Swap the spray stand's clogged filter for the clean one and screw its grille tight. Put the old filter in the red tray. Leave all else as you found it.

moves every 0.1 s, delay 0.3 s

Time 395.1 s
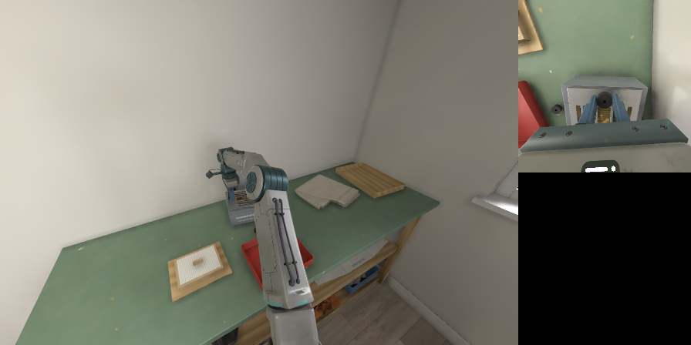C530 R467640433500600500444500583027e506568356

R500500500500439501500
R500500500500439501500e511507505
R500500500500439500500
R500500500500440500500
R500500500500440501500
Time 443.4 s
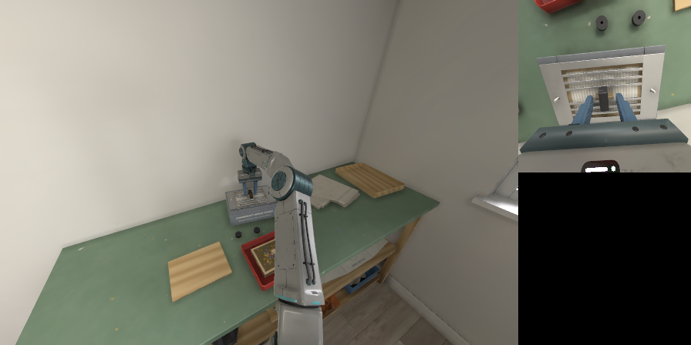C530 R490637439500600500403500474041e522571358

R506478474
R510486460
R512494451
R513502447e523462459
R512507447e519467460
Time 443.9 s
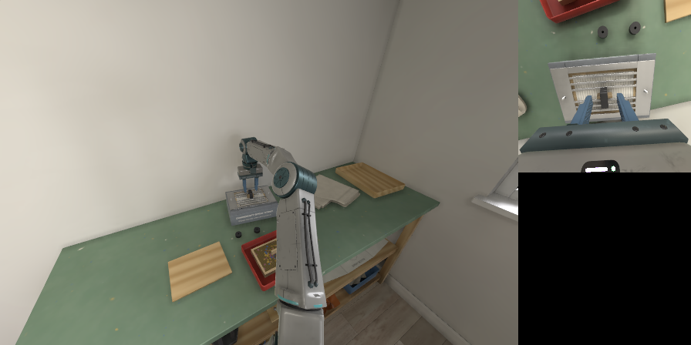C530 R492628433500600500404500473044e527560350

R511519453e514476468
R509531462e510486479
R506544476e507499496
R503549487e505508509
R501544495
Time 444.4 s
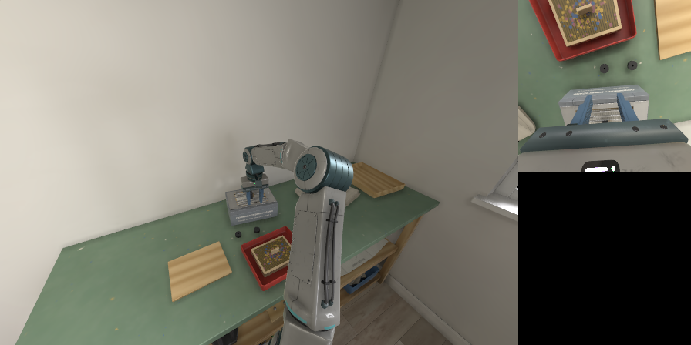C530 R498635406500600500404500473044e535545333

R500533498
R499517500
hold
hold
R501500500
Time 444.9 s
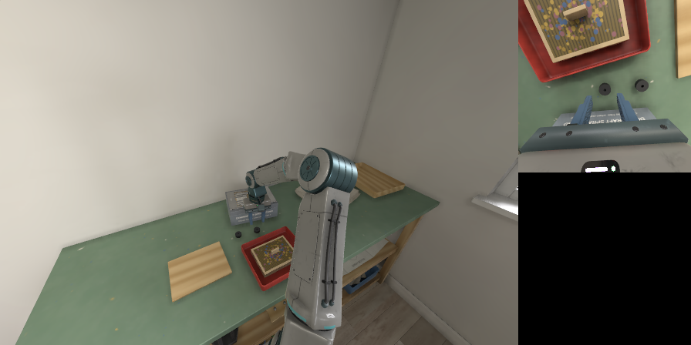C530 R499653403500600499404500473044e536550338

hold
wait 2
R500508500500500500497
R500517500
R500524500
R500523500
